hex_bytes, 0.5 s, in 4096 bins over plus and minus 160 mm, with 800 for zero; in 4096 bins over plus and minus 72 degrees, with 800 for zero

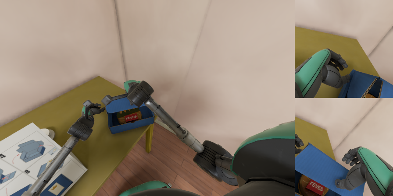R -79 374 381, -9 96 28, -31 -30 90, 56, tips 15 11 125, 21 82 125, 4 82 125, -12 82 122, -28 84 109. L -255 477 395, 39 57 72, 88 0 -48, 20, tips 15 -29 124, 21 -64 126, 4 -64 125, -13 -65 121, -27 -67 109. Base. Head -18 42. Camera 592, 1 71 71, 100 -2 0

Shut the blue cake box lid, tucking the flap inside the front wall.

8008008008008008006C87FE7FC7F18008008008008008008008008008008008007377BF9DF7EC7E1805C96800800800800800800800800800800800800800800800800800800800800
